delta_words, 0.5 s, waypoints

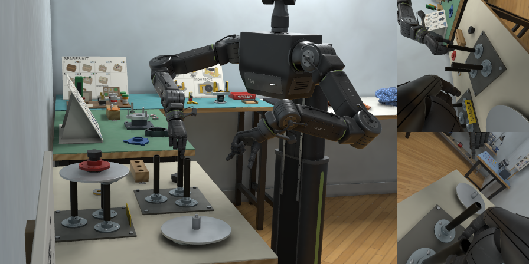R -49 497 1906, 0 100 0, 21 0 -98, 13, tips 15 21 105, 13 56 106, 5 37 59, -8 35 52, -18 34 47. L 132 448 1637, -46 82 -35, 60 0 -80, 61, tips 13 11 103, 13 -89 104, 5 -37 63, -8 -34 56, -18 -33 50. Base. Camera 649, 0 21 98, 100 -2 0

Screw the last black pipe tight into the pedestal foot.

R down 1 close 11t486508499i513492499m500500499r500500500l500500500 L right 0 open 1t500500500i500500500m500500500r499500500l500500500 B500500500
